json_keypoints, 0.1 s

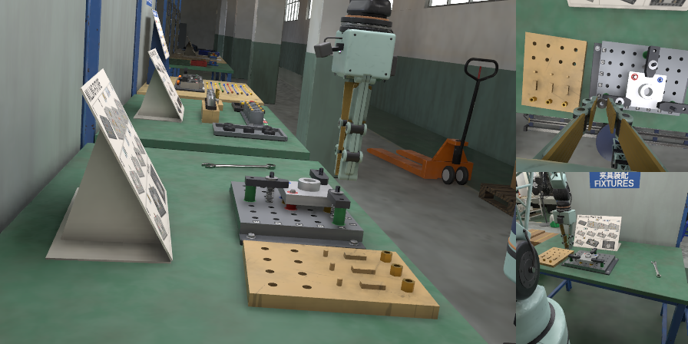R 653 242 139, 0 2 -100, -2 -100 -2, 25. Camera 944 1317 351, -12 -97 -22, -99 10 10
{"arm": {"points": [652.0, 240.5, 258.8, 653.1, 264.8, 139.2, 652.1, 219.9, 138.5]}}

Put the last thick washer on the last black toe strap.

{"arm": {"points": [652.5, 185.8, 260.8, 652.3, 206.5, 140.8, 651.7, 165.2, 140.8]}}
